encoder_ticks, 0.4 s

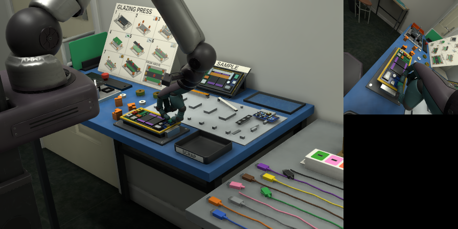R joints -10 61 -27 105 -107 -63 17, 421 28 29, -4 -2 -100, -10 100 -1, 2, tips 17 34 106, 19 57 108, 7 44 64, -10 42 56, -22 41 51. Torso joints 762. Base. Camera -308 -952 617, 54 73 -42, 78 -63 -8
1930,2738,1746,3247,826,1334,2243,2,17,34,106,19,57,108,7,44,64,-10,42,56,-22,41,51,762,0,0,2048

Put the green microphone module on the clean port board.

1924,2750,1742,3231,819,1327,2288,0,18,41,103,20,52,105,7,44,64,-10,42,56,-21,40,52,762,0,0,2048
